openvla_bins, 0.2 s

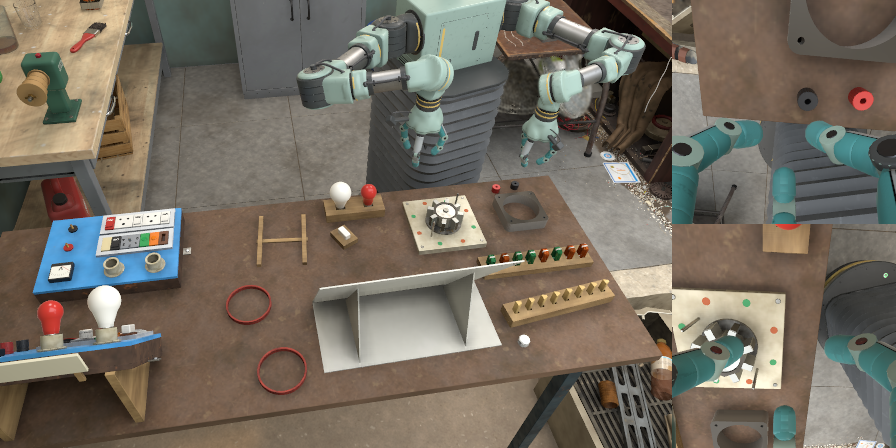R 221 -190 1408, -2 67 74, 32 -70 64, 66, tips 0 -41 147, 36 20 146, -35 21 147. L 565 -191 1546, 0 67 74, -72 51 -47, 36, tips 0 26 147, 23 -13 147, -23 -13 147. Base. Camera 1903, 1 -68 -73

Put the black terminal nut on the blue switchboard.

128 128 128 128 128 128 119 128 128 128 128 128 128 128 128 128 120 147 141 128 136 139 65 128 128 128 128 128 128 128 128 128 128 128 128
